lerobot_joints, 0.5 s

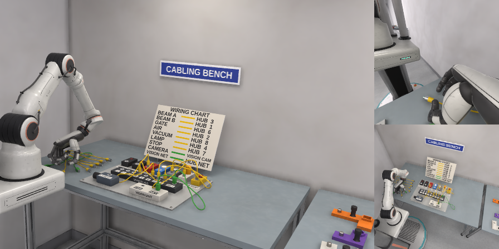R joints -15 44 97 -128 -99 94, 402 147 35, -40 -34 -85, -65 76 0, 13, tips 24 43 154, 24 91 157, 9 62 105, -14 57 93, -30 55 85. Torso joints 573. Base. Camera -794 -1199 671, 85 47 -22, 50 -87 6
{"j1.pos": -14.8, "j2.pos": 43.7, "j3.pos": 97.3, "j4.pos": -128.0, "j5.pos": -99.3, "j6.pos": 94.3, "grip.pos": 9, "thumb_x.pos": 24.3, "thumb_y.pos": 42.6, "thumb_z.pos": 154.1, "index_x.pos": 24.5, "index_y.pos": 90.9, "index_z.pos": 156.7, "middle_x.pos": 9.2, "middle_y.pos": 62.3, "middle_z.pos": 104.8, "ring_x.pos": -14.2, "ring_y.pos": 57.1, "ring_z.pos": 93.5, "little_x.pos": -30.5, "little_y.pos": 55.5, "little_z.pos": 84.8, "t1.pos": 572.6, "forward.pos": 0.0, "left.pos": 0.0, "turn_left.pos": 0.0}

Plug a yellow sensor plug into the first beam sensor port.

{"j1.pos": -14.4, "j2.pos": 43.8, "j3.pos": 98.1, "j4.pos": -128.6, "j5.pos": -97.9, "j6.pos": 92.9, "grip.pos": 9, "thumb_x.pos": 24.4, "thumb_y.pos": 43.3, "thumb_z.pos": 154.4, "index_x.pos": 24.5, "index_y.pos": 90.0, "index_z.pos": 156.1, "middle_x.pos": 9.2, "middle_y.pos": 62.4, "middle_z.pos": 105.0, "ring_x.pos": -14.2, "ring_y.pos": 57.2, "ring_z.pos": 93.7, "little_x.pos": -29.5, "little_y.pos": 55.0, "little_z.pos": 84.7, "t1.pos": 572.5, "forward.pos": 0.0, "left.pos": 0.0, "turn_left.pos": 0.0}
